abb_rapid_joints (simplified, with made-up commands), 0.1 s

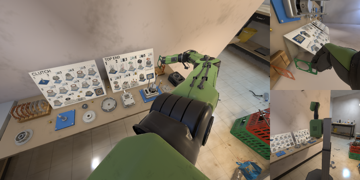R joints -27 78 35 69 5, 356 -722 182, 76 -37 -53, 47 88 5, 0, tips 16 40 124, 23 51 125, 8 50 125, -10 34 66. Torso joints 713. Base. Head -49 54. Camera 98 -55 678, 38 -44 -81, -75 -66 0
MoveAbsJ [-26.7,78.2,35.0,68.9,5.0], v10, fine, tool0;
g_MoveTo 0.0;
Set_thumb [16.5,40.2,123.9];
Set_index [23.4,50.9,125.1];
Set_middle [8.5,50.2,125.1];
Set_ring [-9.8,33.9,65.7];
Set_torso [712.6];
Set_base [0.0,0.0,0.0];
Set_head [-48.7,54.4];

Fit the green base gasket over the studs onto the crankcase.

MoveAbsJ [-26.7,77.9,35.1,68.6,4.8], v150, fine, tool0;
g_MoveTo 0.6;
Set_thumb [18.3,64.3,112.6];
Set_index [20.2,38.4,119.5];
Set_middle [4.4,37.6,117.9];
Set_ring [-9.8,34.2,65.5];
Set_torso [726.3];
Set_head [-48.6,54.4];
